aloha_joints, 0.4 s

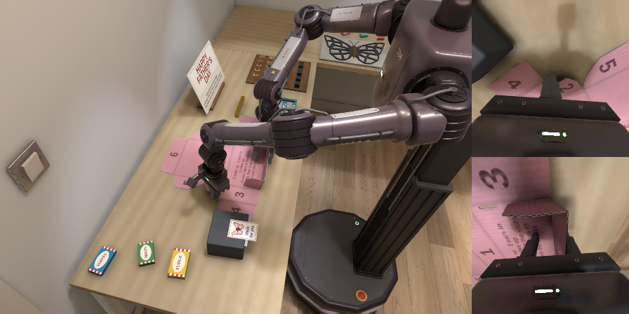R joints 75 20 -113 84 -53 -5 63, 436 -35 16, -4 17 -99, -100 0 4, 47. L joints 81 16 -124 54 -55 13 6, 576 175 25, 0 0 -100, 78 -63 0, 0. Torso joints 797. Base. Camera 394 814 939, 12 -67 -74, -98 -20 2
[1.417, 0.273, -2.157, 0.946, -0.963, 0.219, 0.105, 0.00, 1.313, 0.350, -1.977, 1.462, -0.918, -0.082, 1.094, 0.43, 0.797, 0.000, 0.000, 0.000]

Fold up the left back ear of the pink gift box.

[1.468, 0.227, -2.111, 0.983, -1.036, 0.214, 0.159, 0.00, 1.297, 0.335, -1.983, 1.420, -0.909, -0.054, 1.070, 0.44, 0.796, 0.000, 0.000, 0.000]
